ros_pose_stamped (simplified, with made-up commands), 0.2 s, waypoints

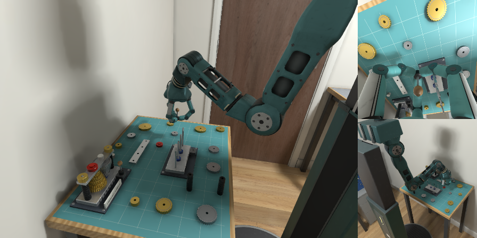R 420 -169 97, 1 0 -100, -68 74 -1, 11, tips 0 -13 135, 12 7 135, -12 7 135. Base. Camera 287 497 461, 16 -87 -47, -98 -20 3
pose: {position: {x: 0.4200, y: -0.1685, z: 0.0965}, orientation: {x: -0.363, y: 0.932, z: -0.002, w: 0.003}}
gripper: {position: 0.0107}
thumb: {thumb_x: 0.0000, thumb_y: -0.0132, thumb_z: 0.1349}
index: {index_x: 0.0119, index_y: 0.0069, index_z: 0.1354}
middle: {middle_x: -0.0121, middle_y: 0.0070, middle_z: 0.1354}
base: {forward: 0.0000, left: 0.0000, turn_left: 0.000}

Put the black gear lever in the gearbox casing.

pose: {position: {x: 0.3804, y: -0.1311, z: 0.1075}, orientation: {x: -0.355, y: 0.935, z: 0.000, w: -0.001}}
gripper: {position: 0.0000}
thumb: {thumb_x: 0.0000, thumb_y: -0.0073, thumb_z: 0.1315}
index: {index_x: 0.0020, index_y: 0.0009, index_z: 0.1283}
middle: {middle_x: -0.0022, middle_y: 0.0011, middle_z: 0.1284}
base: {forward: 0.0001, left: 0.0000, turn_left: 0.000}
